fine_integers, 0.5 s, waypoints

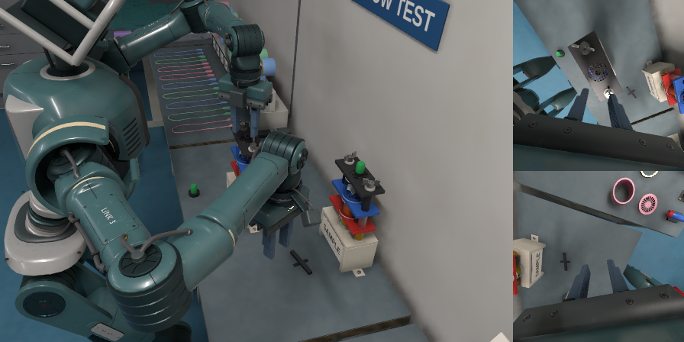R 370 -330 196, 0 0 -100, -87 -50 0, 32. L 383 -29 276, 1 1 -100, 75 -66 0, 36. Base. Camera 159 -887 790, 23 78 -58, 96 -27 3
36957,-32989,19558,27210,-15675,30,3238,38278,-2939,27614,-28532,-12996,-190,3607,0,0,0

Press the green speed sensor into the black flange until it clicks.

36941,-32964,19581,27183,-15715,-55,3238,31343,5283,27197,-25353,-18409,-146,3607,26,9,-2
